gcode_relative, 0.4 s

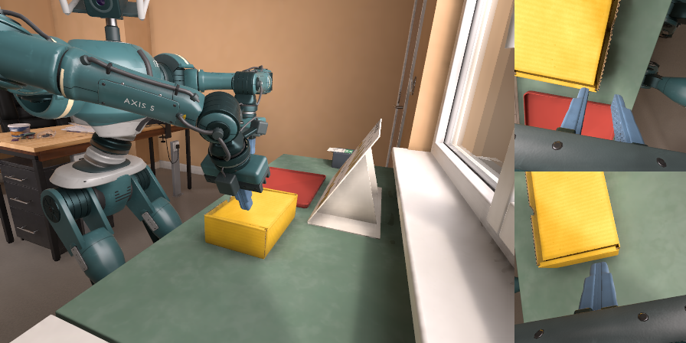R 534 -161 146, -2 51 -86, 100 1 -1, 0. L 408 81 164, 0 -1 -100, -100 1 0, 31. Base. Camera 765 -641 380, -38 87 -30, 91 41 3

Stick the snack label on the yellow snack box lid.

T1 G91 G1 X0.0 Y0.0 Z0.0 A0.0 B0.0 C0.0 S0.2
M100 (base) 0.0 32.2 0.0
